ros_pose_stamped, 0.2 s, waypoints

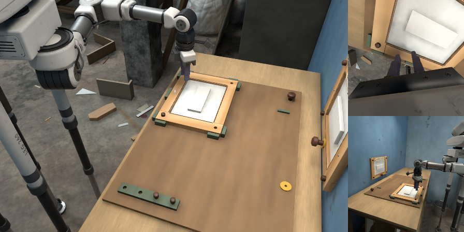R 594 270 933, 1 1 -100, 36 -93 0, 29. Base. Camera 652 -685 1594, -8 73 -68, 100 9 -2
pose: {position: {x: 0.5942, y: 0.2697, z: 0.9329}, orientation: {x: -0.983, y: -0.184, z: -0.004, w: 0.002}}
gripper: {position: 0.0293}
base: {forward: 0.0000, left: 0.0000, turn_left: 0.000}

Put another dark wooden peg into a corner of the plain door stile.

pose: {position: {x: 0.5891, y: 0.2069, z: 0.9332}, orientation: {x: -0.981, y: -0.193, z: -0.003, w: -0.002}}
base: {forward: 0.0000, left: 0.0001, turn_left: 0.000}
